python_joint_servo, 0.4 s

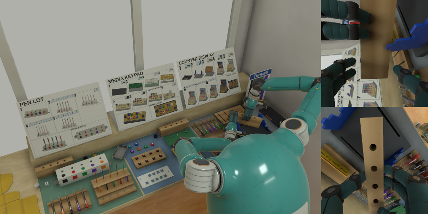R joints 93 93 -91 111 -83 63 77, 446 -367 126, 11 7 -99, -76 65 -4, 26, tips 0 -22 145, 12 22 147, -12 21 147. L joints 81 1 -93 77 -31 -58 102, 479 -295 110, 75 -65 -7, 3 14 -99, 71, tips 0 45 145, 12 -43 146, -12 -44 146. Torso joints 460. Base. Camera -497 682 1259, 69 -36 -63, -46 -89 0
right.servo_j([1.628, 1.626, -1.582, 1.942, -1.455, 1.106, 1.348])
right.gripper.move(0.026)
right.move_thumb(0.000, -0.022, 0.145)
right.move_index(0.012, 0.022, 0.147)
right.move_middle(-0.012, 0.021, 0.147)
left.servo_j([1.414, 0.013, -1.624, 1.336, -0.538, -1.010, 1.775])
left.gripper.move(0.071)
left.move_thumb(0.000, 0.045, 0.145)
left.move_index(0.012, -0.043, 0.146)
left.move_middle(-0.012, -0.044, 0.146)
torso.move(0.460)
base.move(0.000, 0.000, 0.000)

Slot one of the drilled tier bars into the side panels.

right.servo_j([1.625, 1.623, -1.584, 1.940, -1.456, 1.105, 1.349])
right.gripper.move(0.011)
right.move_thumb(0.000, 0.002, 0.135)
right.move_index(0.012, 0.004, 0.140)
right.move_middle(-0.012, 0.002, 0.140)
left.servo_j([1.400, 0.090, -1.640, 1.540, -0.524, -1.127, 1.718])
left.gripper.move(0.072)
left.move_index(0.012, -0.044, 0.146)
torso.move(0.461)
